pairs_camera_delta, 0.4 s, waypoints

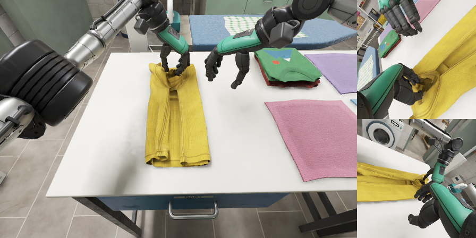R 117 -103 450, -3 64 77, -84 -43 32, 48, tips 14 16 124, 21 78 125, 4 78 125, -13 78 122, -28 80 110. L -20 -168 580, -16 57 80, -98 -17 -8, 22, tips 15 -28 124, 21 -65 125, 4 -65 125, -12 -63 122, -28 -67 109. Base. Head 0 42. Camera 1283, 0 -65 -76

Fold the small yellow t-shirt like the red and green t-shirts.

R: position x=+19 y=-28 z=+19 rotation rx=-0.5 ry=+4.1 rz=+3.1 grip=+2 thumb thumb_x=+0 thumb_y=-1 thumb_z=+0 index index_x=+0 index_y=+1 index_z=+0 middle middle_x=+0 middle_y=+0 middle_z=+0 ring ring_x=+0 ring_y=+1 ring_z=+0 little little_x=+0 little_y=+1 little_z=+0 | L: position x=+2 y=+0 z=-1 grip=-13 thumb thumb_x=+0 thumb_y=-6 thumb_z=+0 index index_x=+0 index_y=+8 index_z=+0 middle middle_x=+0 middle_y=+8 middle_z=+0 ring ring_x=+0 ring_y=+10 ring_z=-1 little little_x=+1 little_y=+8 little_z=+0 | base forward=+0 left=+0 turn_left=+0.0
